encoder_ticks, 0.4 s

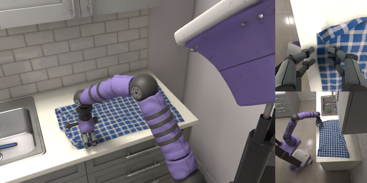R joints 41 32 15 93 -10 56 39, 509 -260 936, 0 0 -100, 48 -88 0, 34, tips 19 -25 147, 18 25 147, -18 25 147, -18 -25 147. Torso joints 499. Camera 168 629 1860, 10 -82 -57, -99 -12 0
2511,2416,2219,3106,1938,2685,2490,34,19,-25,147,18,25,147,-18,25,147,-18,-25,147,499

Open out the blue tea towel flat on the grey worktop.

2506,2426,2214,3113,1936,2668,2499,34,19,-25,147,18,25,147,-18,25,147,-18,-25,147,499
